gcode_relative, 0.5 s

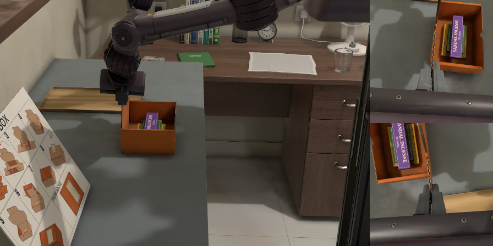R 634 -145 181, 8 40 -91, 100 -5 6, 2. L 630 157 178, 9 -66 -74, -100 -7 -6, 2. Base. Camera 451 1629 739, 1 -92 -39, -100 -2 2

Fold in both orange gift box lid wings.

T1 G91 G1 X-15.7 Y4.0 Z-1.4 A1.3 B0.5 C-18.2 S4.1
T2 G91 G1 X-16.0 Y-4.9 Z-0.3 A-1.0 B-0.1 C18.5 S4.0
